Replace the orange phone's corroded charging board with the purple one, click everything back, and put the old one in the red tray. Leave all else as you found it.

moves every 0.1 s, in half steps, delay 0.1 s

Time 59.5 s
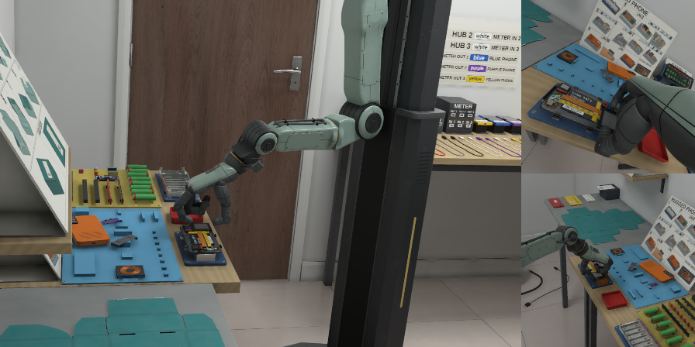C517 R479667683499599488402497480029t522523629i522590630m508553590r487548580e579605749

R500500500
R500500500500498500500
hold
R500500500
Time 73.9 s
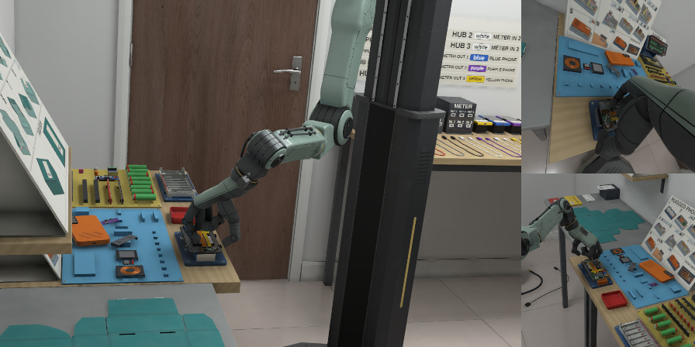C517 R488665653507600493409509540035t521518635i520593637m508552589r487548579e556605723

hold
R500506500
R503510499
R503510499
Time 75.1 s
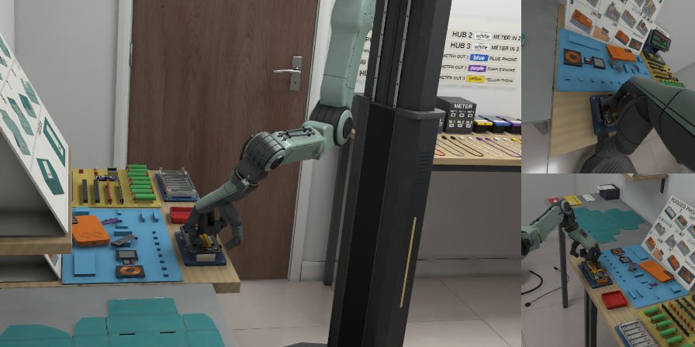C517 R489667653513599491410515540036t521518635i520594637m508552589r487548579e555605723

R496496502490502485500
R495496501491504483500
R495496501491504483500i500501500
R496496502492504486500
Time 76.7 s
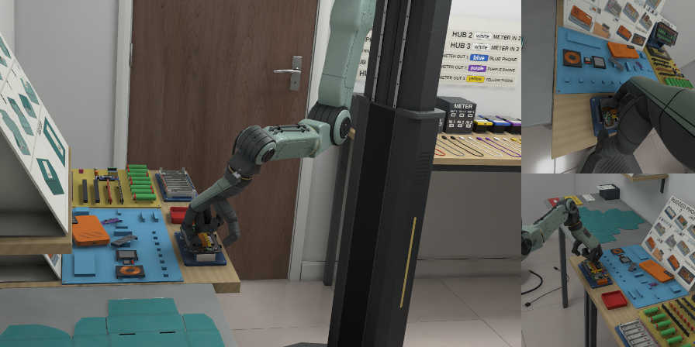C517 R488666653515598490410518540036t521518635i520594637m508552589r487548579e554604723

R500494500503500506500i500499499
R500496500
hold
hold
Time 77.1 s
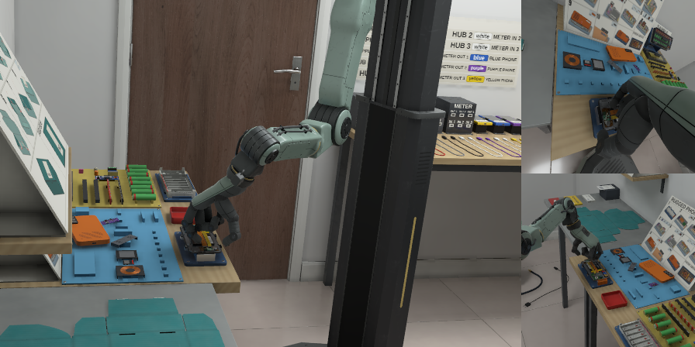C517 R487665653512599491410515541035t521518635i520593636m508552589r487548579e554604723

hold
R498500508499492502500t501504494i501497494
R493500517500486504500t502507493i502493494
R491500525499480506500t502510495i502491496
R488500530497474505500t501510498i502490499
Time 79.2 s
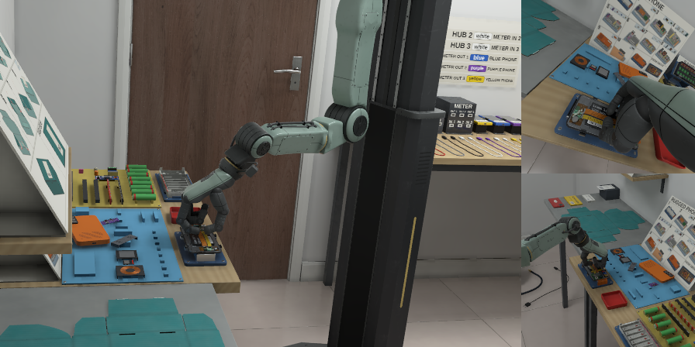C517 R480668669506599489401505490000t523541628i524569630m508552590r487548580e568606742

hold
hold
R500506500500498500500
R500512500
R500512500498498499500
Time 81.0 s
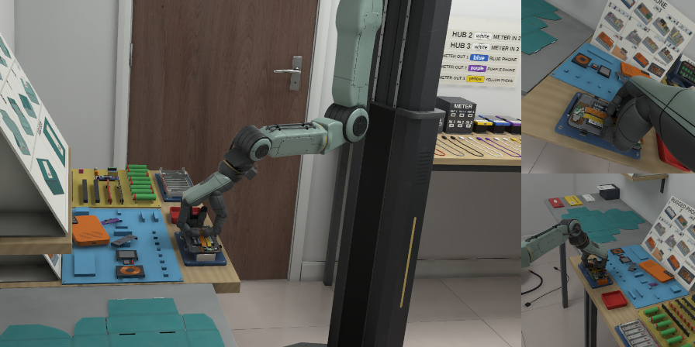C517 R480669669507599488401506489000t522544629i525567630m508552587r487549577e568606742

R500484500
R500488500
hold
hold
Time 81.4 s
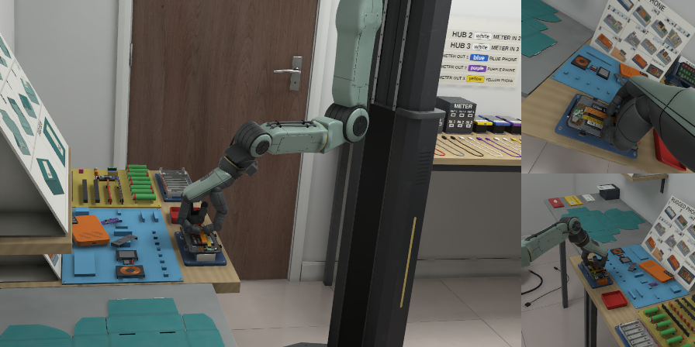C517 R480667669507599488401506489000t522544629i525567630m508552585r487549576e568606743

hold
R489494482
R479488460
R466490435
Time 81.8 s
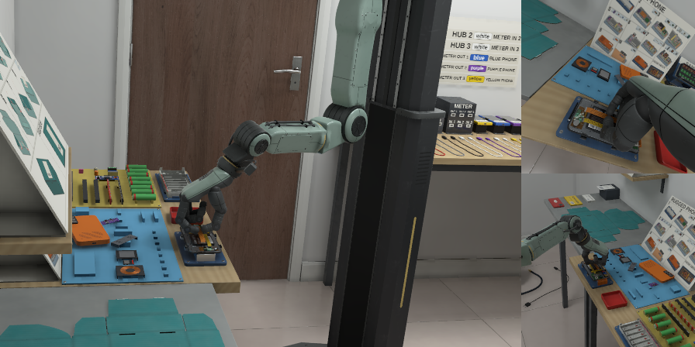C517 R478665665507599488401506489000t522544629i525567630m508552585r487549576e565606739

R456498415
R451508408
R456520415
R469538441499500502500
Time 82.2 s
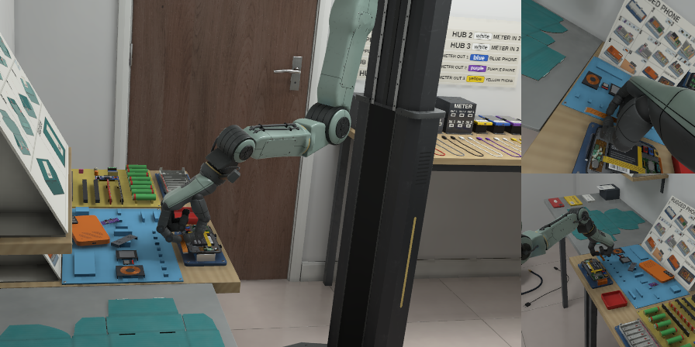C517 R468668646507599489401506489000t522544629i525567630m508552585r487549576e551604724

R485552471
R496544491
R500528500m500500499
R501514503t500501500m500500499
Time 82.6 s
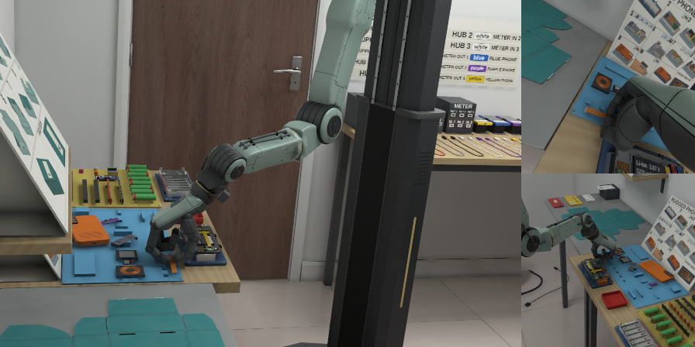C517 R466676642507599489401505489000t522544629i525567630m508552585r487549576e547603720

Rt500499500i500501500m500500501
Rm500500501
Rt500498500i500502500
hold
Rt500497500i499504500
Rt500497500i499504500m500500502r500500502
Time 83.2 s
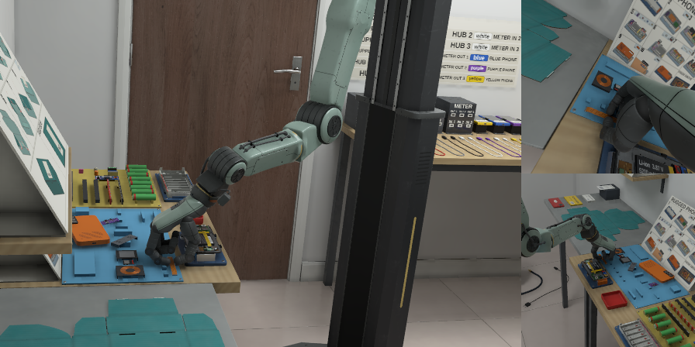C517 R466677642506599488401505489000t522542629i525569630m508552586r487549576e548603720

Ri499504500m500500503r500500503
Rr500500503
Rm500500502r500500502
hold
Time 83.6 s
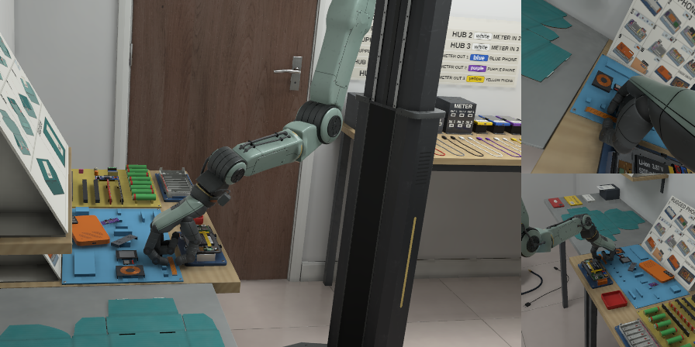C517 R466677642506599488401505489004t522539629i524573630m508552589r487548579e548603720

hold
R502480501
R505460503500504500500t501498500i500502500
R523448508503514499500t500495500i499505500
R541448517505522499500t500491500i499508500
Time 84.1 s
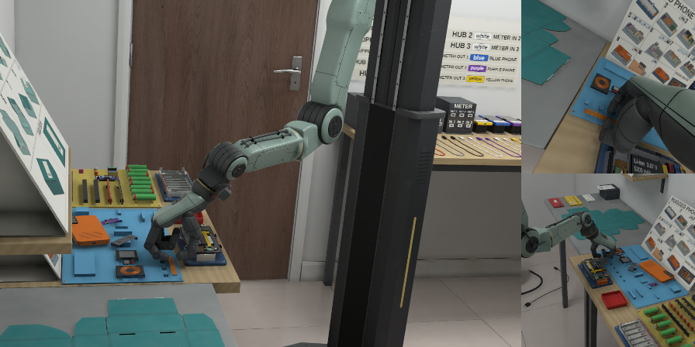C517 R467671643506599488400505492006t522538629i524575630m508552589r487548579e550604721

R552466522506528497500t500490501i499510500
R555488524507532495500t500489501i499510500
R556498523507534495500t499489504i498510504
R556502523506532494500t498492505i498508506
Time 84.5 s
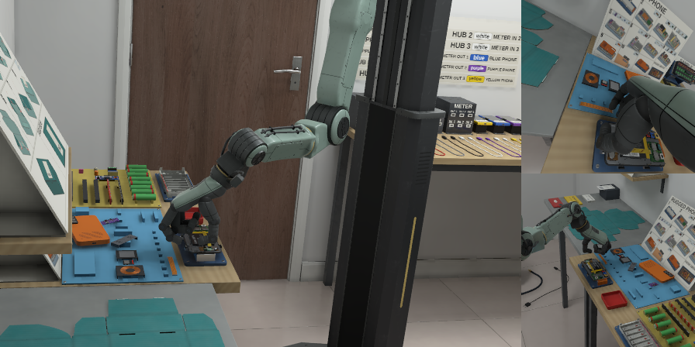C517 R478665648506599491401507514025t522526630i522587631m508552589r487548579e555605724

R552502522506530494500
R545500521506528494500t499498503
R535500515505522496500
R524502511504514498500t500499501
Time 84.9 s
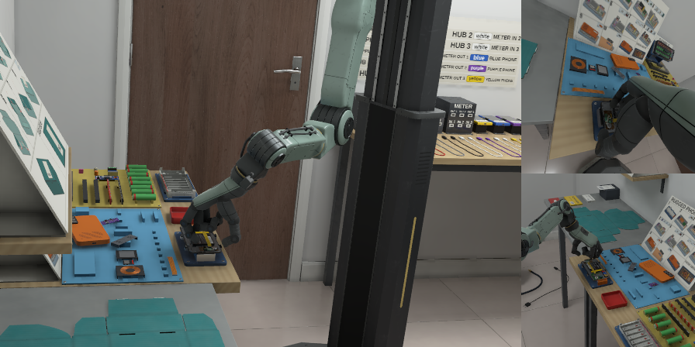C517 R489665653507600493407509536035t520519635i521593636m508552589r487548579e557605725

R513502505
R503500502501502498500
R500500500
hold
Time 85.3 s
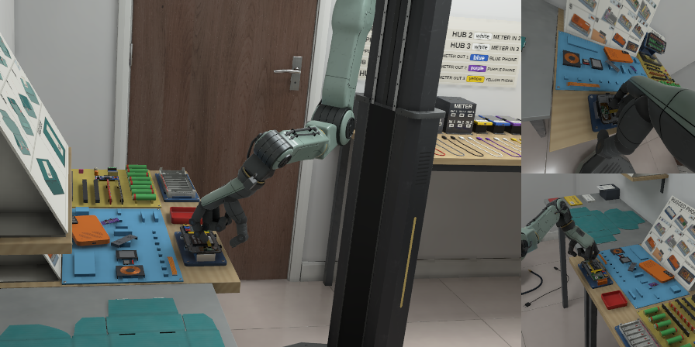C517 R491665654507600494409509540035t520518636i521593636m508552589r487548579e557605725

R500502500
R500510500501500498500
R500516500
R503512499
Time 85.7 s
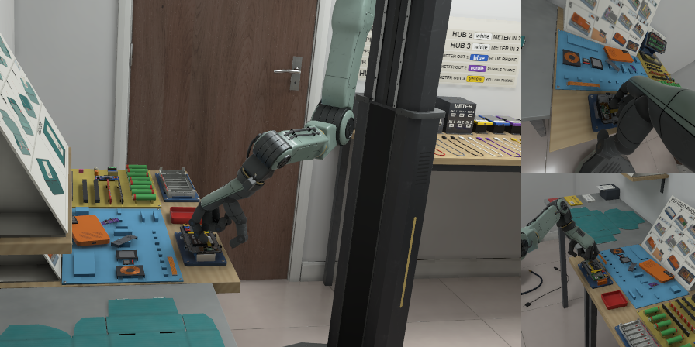C517 R491667654508599494409510540035t520518636i521593636m508552589r487548579e557605725

R504504500
R505500503
R503500502499500497500i500500501
R502498501497500494500
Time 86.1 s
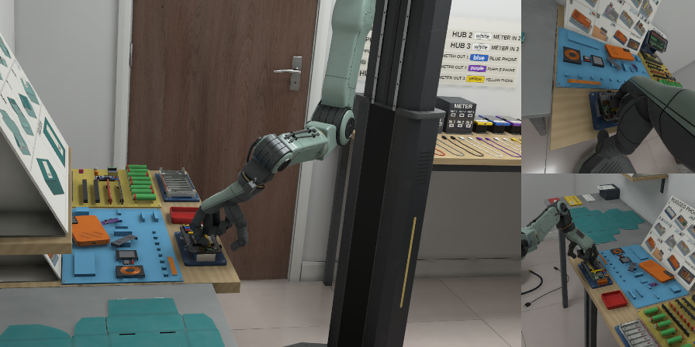C517 R492668654508599494409510540036t520518636i521594636m508552589r487548579e557605725

R499496502493502489500
R496496502490504485500
R496496502491504483500
R496496502491502483500
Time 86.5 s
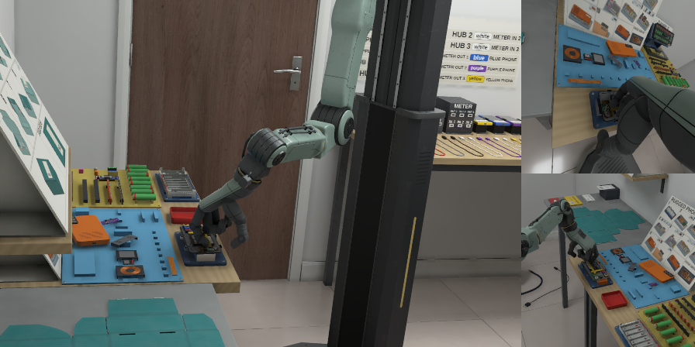C517 R492666654517598488411520541035t520518636i521593637m508552589r487548579e556605725

R495496501490502485500
R495498501490504485500
R497498501493504489500
R500502500498500499500i499502500
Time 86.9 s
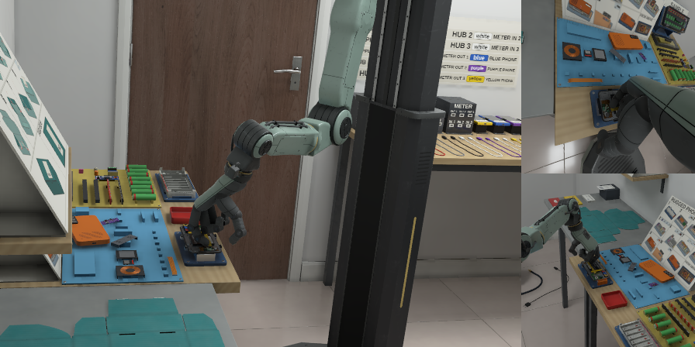C517 R491665654527594481415533541035t520518636i521593637m508552589r487548579e554605725

R501504498505498507500
R504506498509498512500
R502506497508498514500
R499504497506498510500
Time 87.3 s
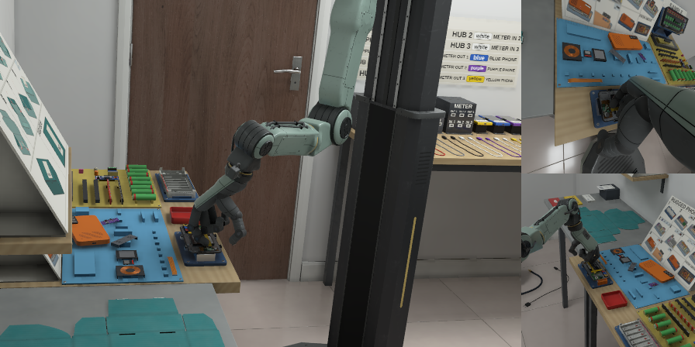C517 R492666654522597485413526541035t520518636i520593637m508552589r487548579e555605725

R498502499503498506500
R497500498502498504500
hold
R498498499502500504500
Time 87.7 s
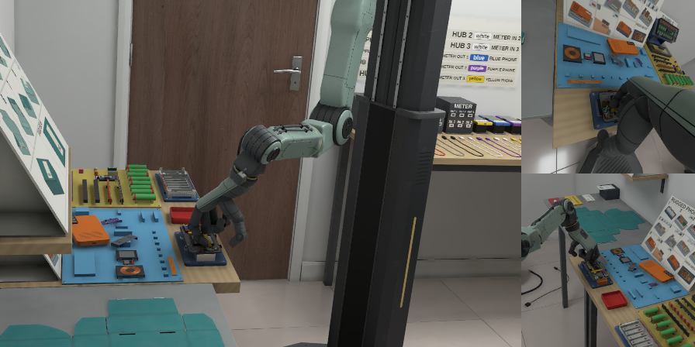C517 R491666654517598488411521541036t520518636i520594637m508552589r487548579e556605725

R498496499503500506500
R501494498503498506500i500499500
R501494498503498506500
R500496500
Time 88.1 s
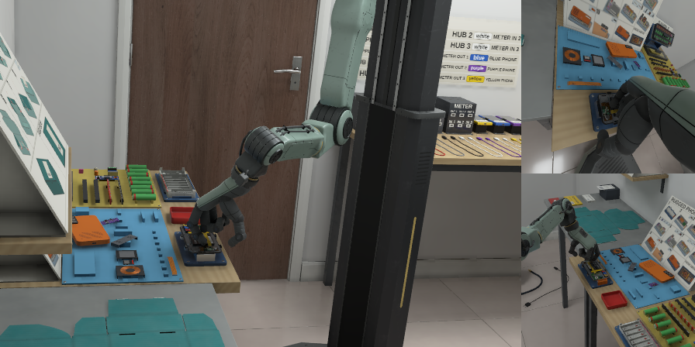C517 R491665653513599491410516540036t520518636i520594637m508552589r487548579e556605725

hold
hold
hold
R496500507499494502500t501504494i501497494
R493500517500486504500t502507493i502493493
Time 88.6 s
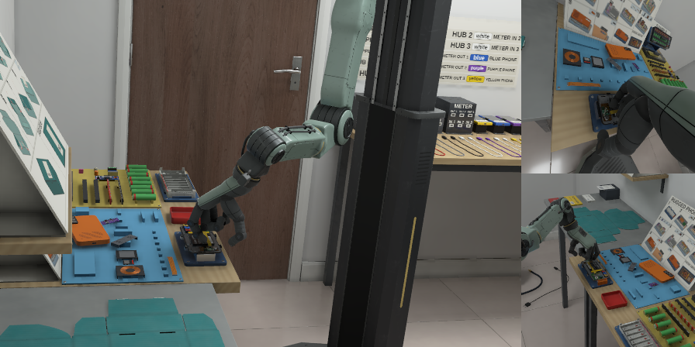C517 R491665654512599491409515540035t520519635i520593637m508552589r487548579e556605726

R491500525499478506500t502509494i502491495
R489500528498474508500t501510498i501490499
R488500530498474508500i501490500
R487500532496474507500i501490500
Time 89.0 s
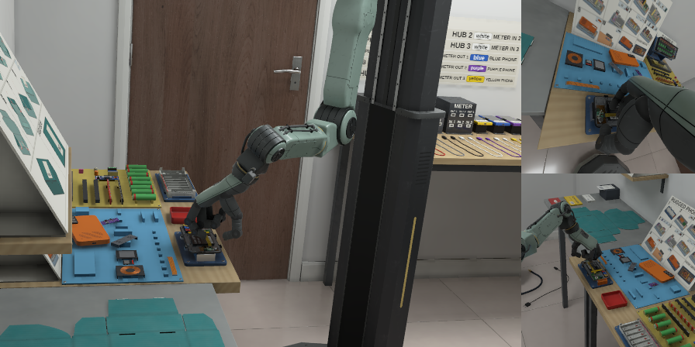C517 R488665659509599492403511524018t522530629i523582631m508552589r487548579e561606734

R488502530495474509500t500504500i501493500
R488502530495474509500t500506500i500495500
R488502530495474509500t500508500i500496500
R488506530496476507500t500498499i500498499
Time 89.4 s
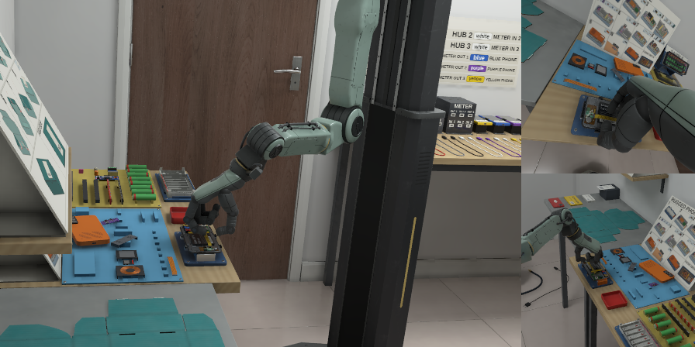C517 R485665666506599490400506503007t522536629i524573631m508552589r487548579e567606742

R489510524497482505500t501502498i501493497m500500498r500500498
R494512515498488503500t500499500i500499500m499500500r500500501
R498510508t500502501r500500501
R499504502499500502500t500503501
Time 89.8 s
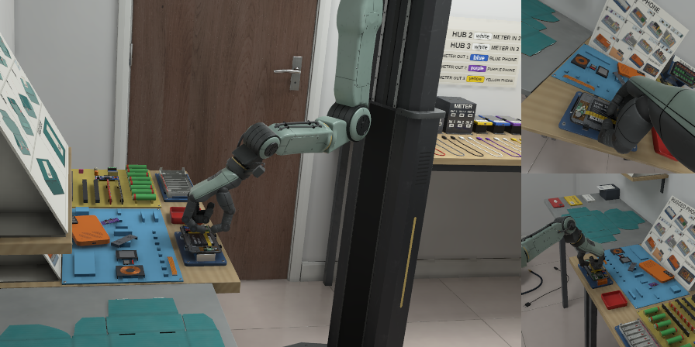C517 R483667670504599489400503491003t522538628i525569630m508552589r487548579e570606745

Rt500501500i500499500
Rt500507497i501494497m500500498r500500498
Rt500502500i500501500m500501500r499500500
R500506500500498500500t500502501r500500501
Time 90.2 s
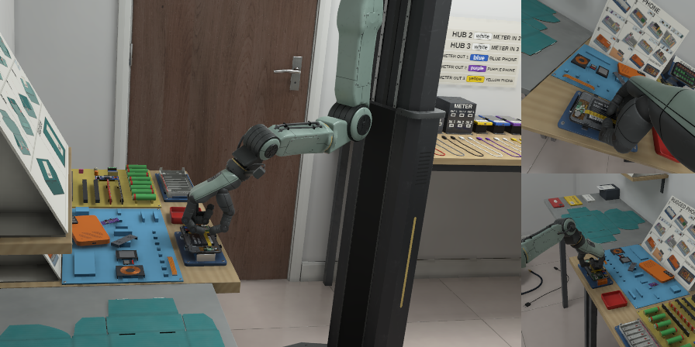C517 R483668670503599489400502491000t522543627i525567629m508552588r487548579e570606745

R501512498m500500502r500500501
R501512498i500501501
R498508499
hold
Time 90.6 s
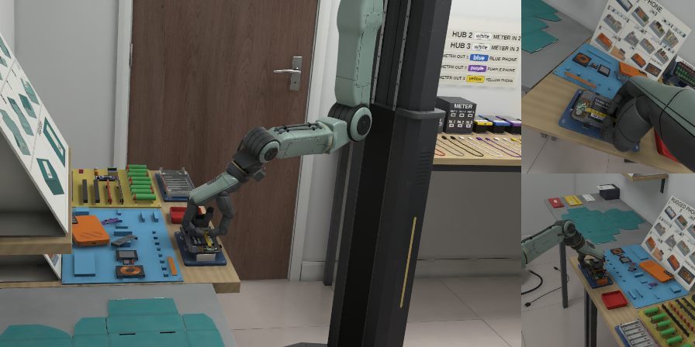C517 R483670670503599489401502490000t522543629i525570630m508552590r486548580e570606745

R500504500
Rt500501500i500499500
Rt500505500i500495500
hold
Ri500496500
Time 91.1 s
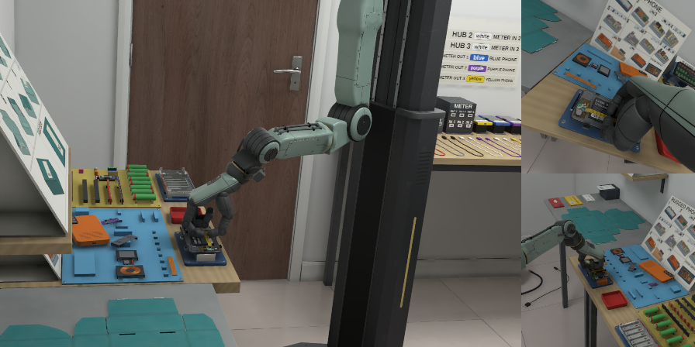C517 R483670670503599488401502490000t522546629i525567630m508552590r486548580e570606745

Rt500499500
Rt500500499i500499499m500500498r500500498
Rm500500497r500500497
R502500501i500499500m500500497r500500497
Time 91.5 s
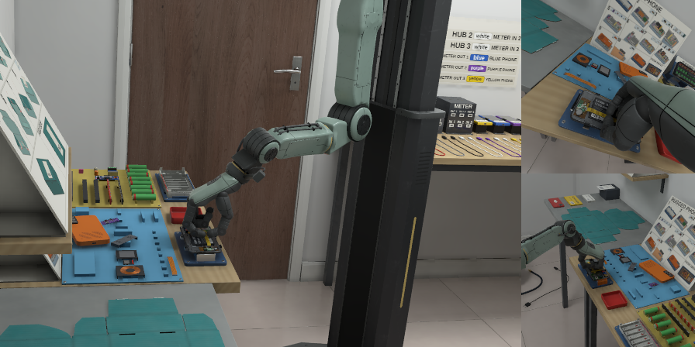C517 R483670669503599488401502490000t522545628i525566630m508552588r486549578e570606745

R502494501t500501500m500500497
R500486500r500500498
R500484500
R500490500t500501500
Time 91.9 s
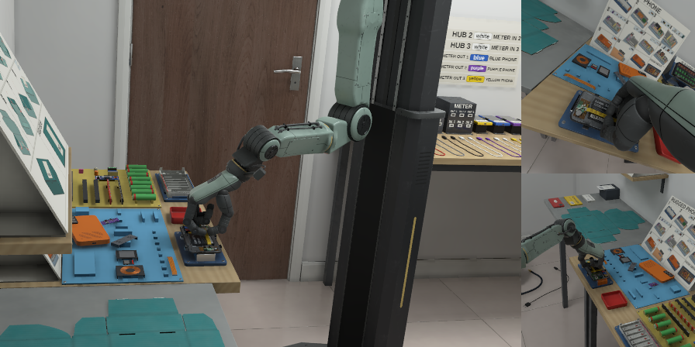C517 R483667670503599488401502490000t522546628i525565630m508552585r486549575e570606745

R500496500
hold
hold
R487494486
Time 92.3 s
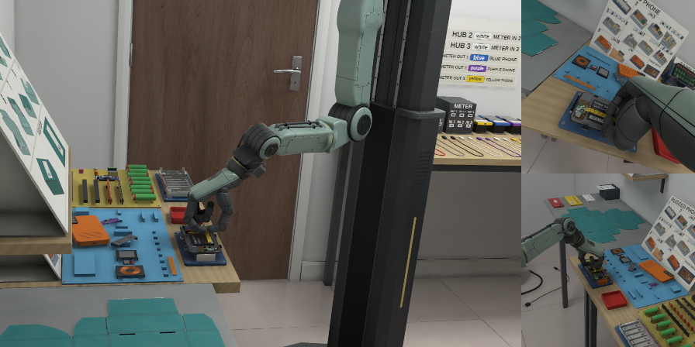C517 R483667670503599489401502490000t522546628i525565630m508552585r486549575e570606745

R469488469
R450490446500498500500t500501500
R436496431i500499500
R429498423
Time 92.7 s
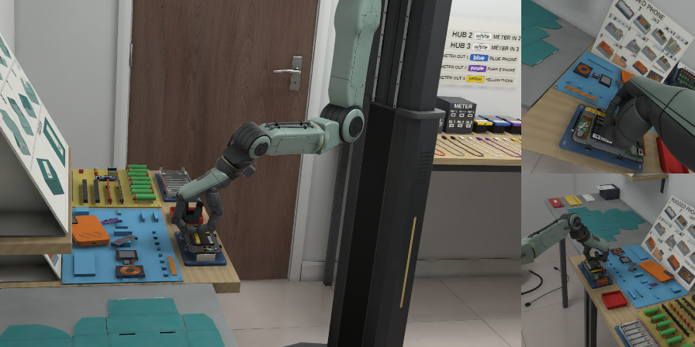C517 R473665659503599489401502489000t522546629i525565631m508552585r486548575e560606735

R429500423
R432508425499498502500
R439522433t500501499i500499499
R458540453
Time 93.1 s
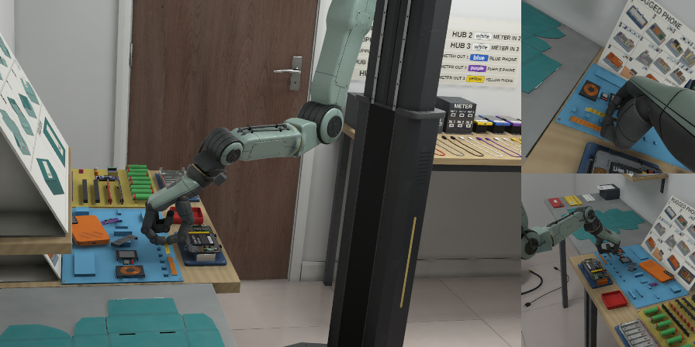C517 R458668642504599489401502488000t522547628i525565631m508552585r486549575e545602719

R479550476
R493544492t500501500
R500528500
Rt500499500i500501500m500500501r500500501
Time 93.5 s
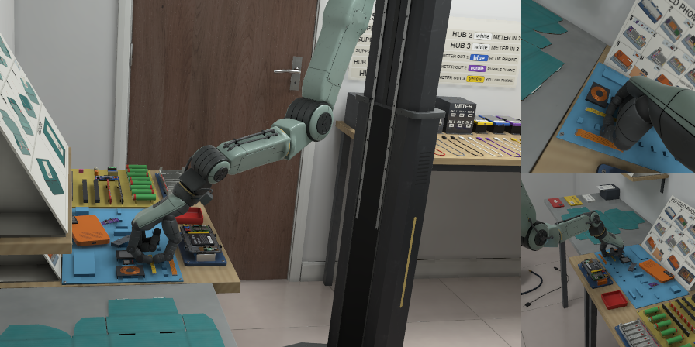C517 R455676639503599489401502488000t522547628i525565630m508552585r486549575e541600714

R501504503500500500500t500496500i499505500m500500503r500500503
R500502500t500494500i499507500r500500504
Rm500500503
Ri499504500r500500502
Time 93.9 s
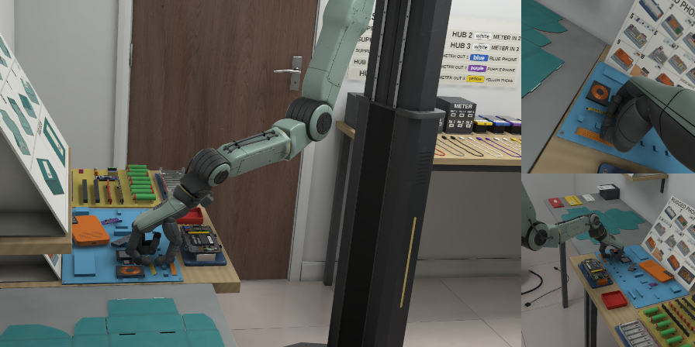C517 R455677639503599489401502488001t522541628i524571630m508552588r486548579e541600714

R502500501i500501500
hold
hold
hold
R502476501500496500500
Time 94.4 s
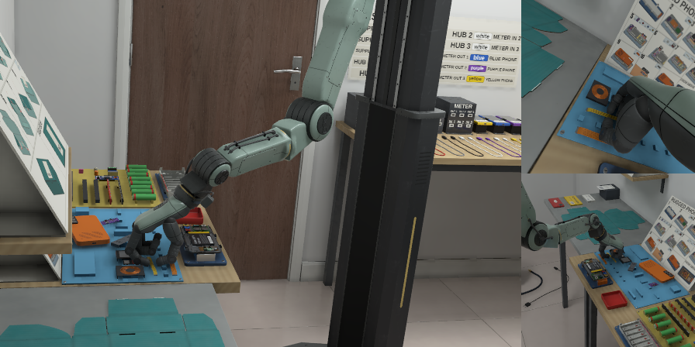C517 R456677639503599488401502488003t522541628i524572630m508552589r486548580e541600714

R505454503500492500500t500502500i500499500
R510454506500482500500
R517466510500470500500t501506498i501495498m500500498r500500497
R522482510500464500500t500499500i500500501m500501500r500500499
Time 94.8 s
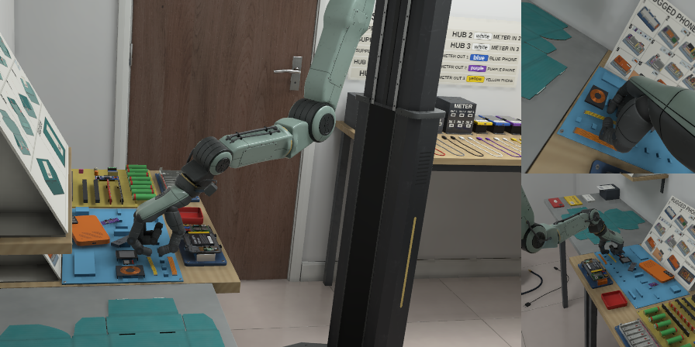C517 R457669640504599489403502478000t522542628i524571630m508552589r486548580e544602719

R522492510498462499500t500504498i500496498m500500499r500500499
R522498510499464497500t499498501i499501501m500500502r500500502
R521500512501464498500t500499501m500500501
R522500510500464500500r500500501
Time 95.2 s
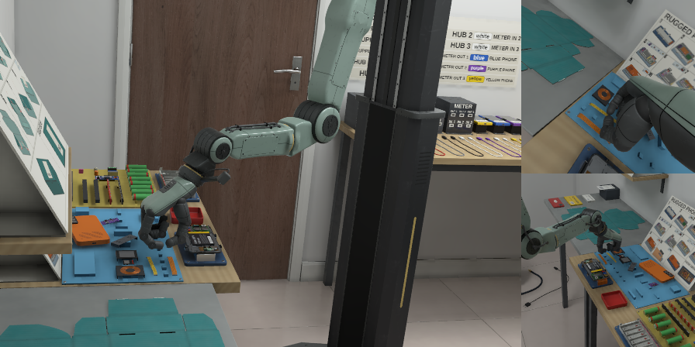C517 R463667642508599491413502451000t522544628i524569630m508552589r486548579e547604724

R522500510498464499500
R522500510500464500500
R522502510500464500500
R522502510501462498500
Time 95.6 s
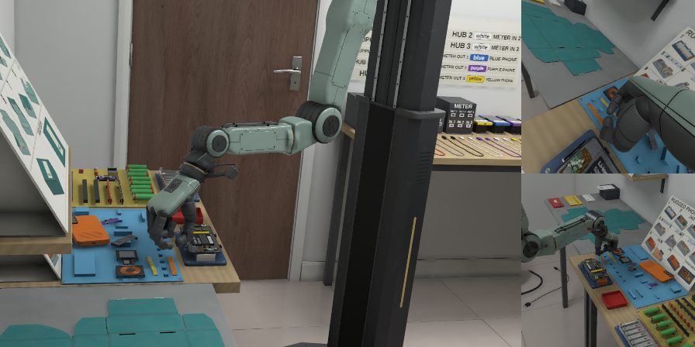C517 R467667645509599493429502429000t522543628i524570631m508552589r486548580e548604726

R522500510501462498500
R522500510501464498500
R522500510499464497500
R522500510498464499500
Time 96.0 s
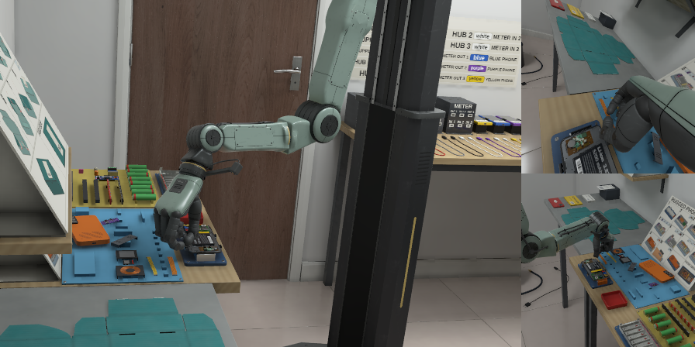C517 R473667647511599497452502412000t522543628i524570631m508552589r486548580e546604727

R522500510500464500500
R522500510501464498500
R522500510501464498500
R522500510501464498500
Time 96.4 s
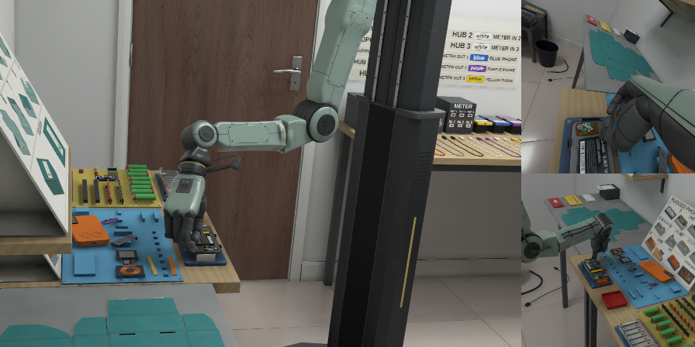C517 R477667649512599499478502402000t522543628i524570631m508552589r486548580e544603726

R523500508501464498500
R521500507501464498500
R520502509501468498500
R515502506500476500500
